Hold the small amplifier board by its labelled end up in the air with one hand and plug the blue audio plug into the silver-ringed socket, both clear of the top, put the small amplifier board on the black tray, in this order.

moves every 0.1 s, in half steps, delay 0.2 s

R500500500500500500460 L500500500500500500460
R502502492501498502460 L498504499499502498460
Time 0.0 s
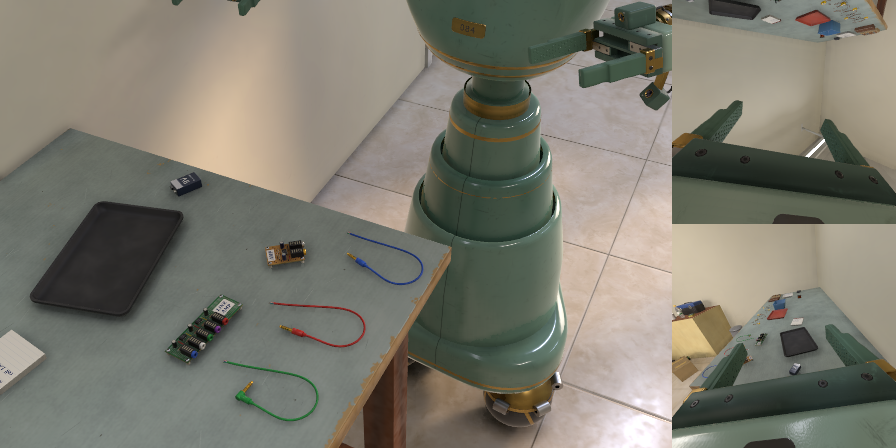C541 R443642547466507406406498534110e516649647 L559622453405508471526472408110e657649516

R506506481505492506472 L492510498497504495460
R512514460512484510500 L485522496496508491500
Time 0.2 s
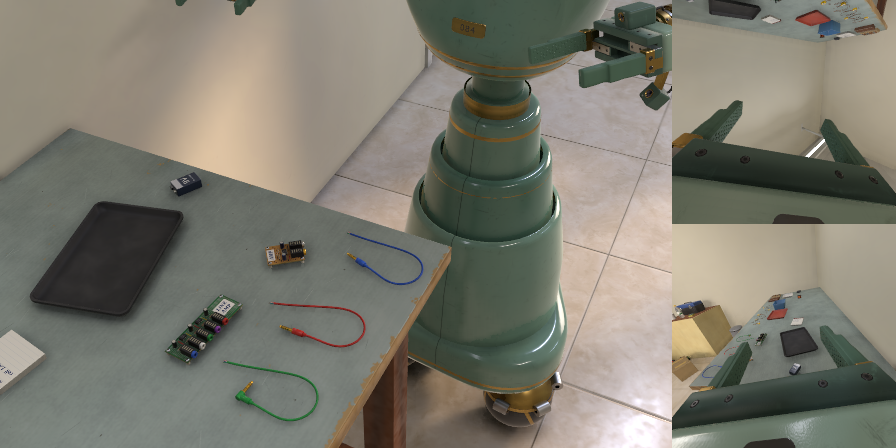C541 R443642547466507406406498534081e516649647 L559622453405508471526472408110e657649516

R517522440518476516500 L477534493496512484500
R522530423523470521500 L467544493493516479500
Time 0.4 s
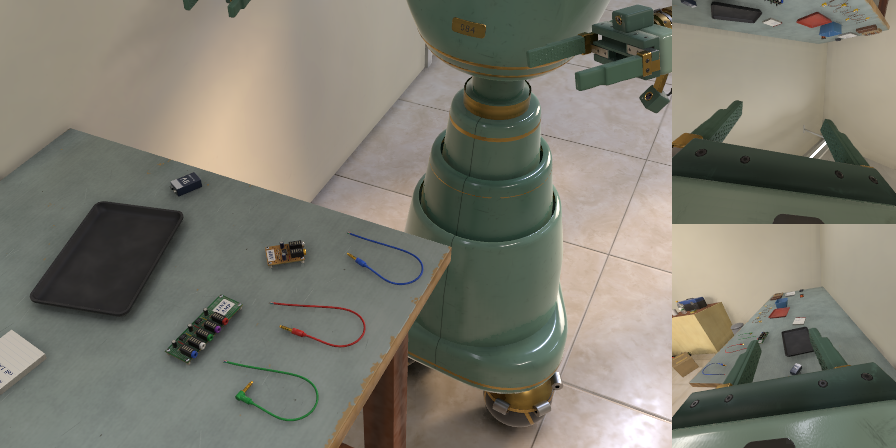C541 R444643544469508405405495530068e514649647 L558623453404510472524470407110e657649515

R526536410528464525500 L461556491493520475460
R530538404530460525500 L458562488492522471466e479486436
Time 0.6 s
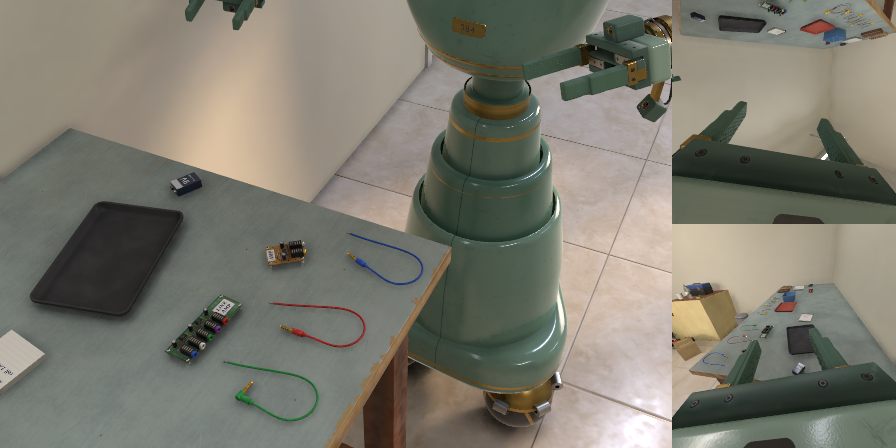C541 R446646537478513403403486521068e507650646 L555627452404515477517468407084e657648511

R530538403530460525500 L456566487490522468500
R530538404530460527500 L456568487490524468500
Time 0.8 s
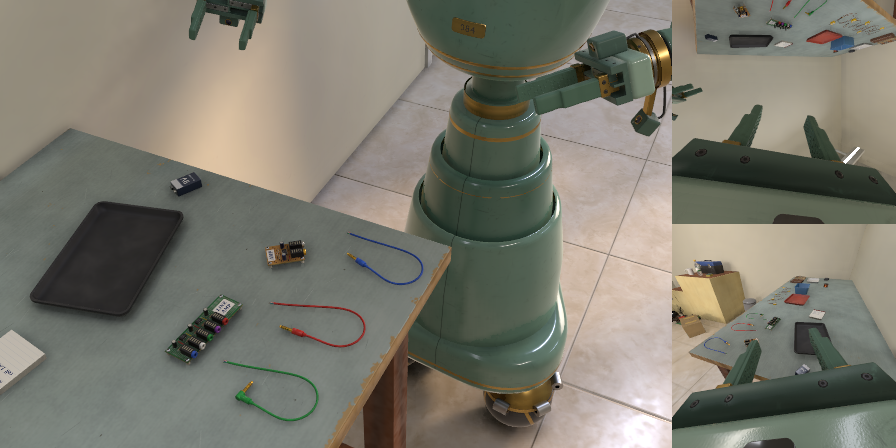C541 R448650527489522403403476506068e496650643 L551634451404523484507464407045e656646505

R530538404532460528500e396488412 L456568487490524468500
R531540407532460528500 L458568486490524468500
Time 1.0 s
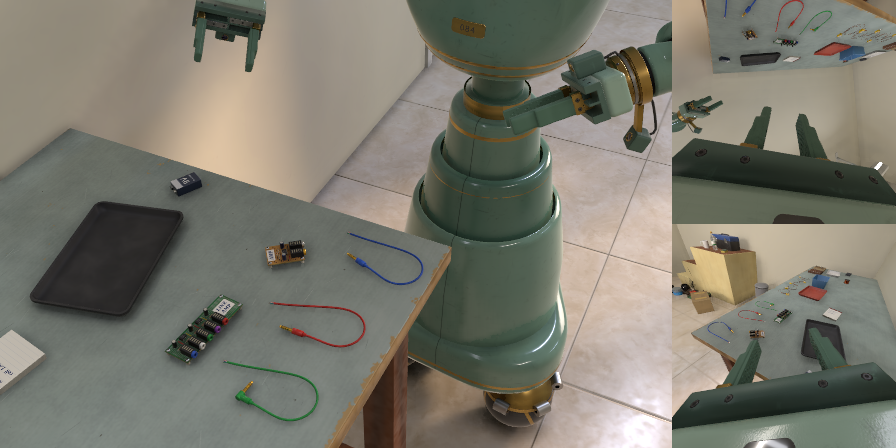C541 R451654517500531405406467489068e484649637 L546641450406534491495460408036e653645498

R531538407532460528500 L458566486490524468500
R528538408532460528500 L458564486490524470500
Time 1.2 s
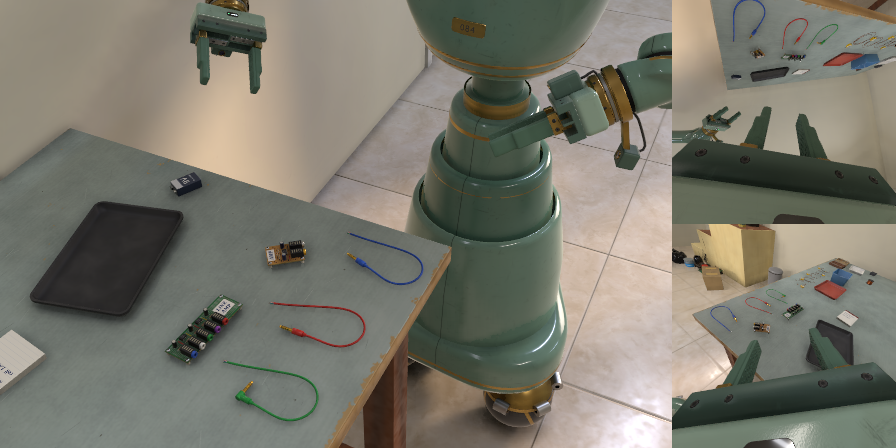C541 R454659508509542410413460473068e473648628 L541648448410544497482458411036e649644492

R528538410529460529500 L460562486492522471500e432498460
R526534416528462527500 L466556488491520473500
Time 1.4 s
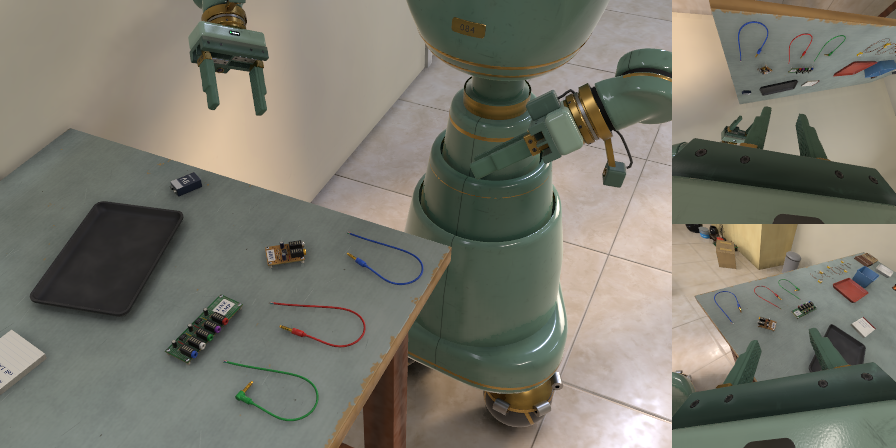C541 R457663498516553417422455456068e464646617 L537655447416554504470458414036e643642486

R523528428524468524500 L474544490492516479500
R518520445520474518500 L481532494494512484500
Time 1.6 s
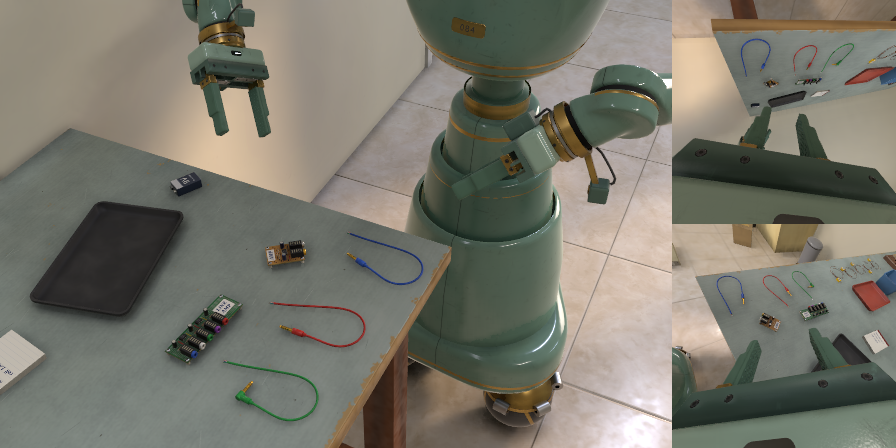C541 R459668489521563426434453441068e458644604 L533662445422562509459459418036e636642481

R515514463513482512500 L487522496497508489500
R508506479506490508500 L492510498
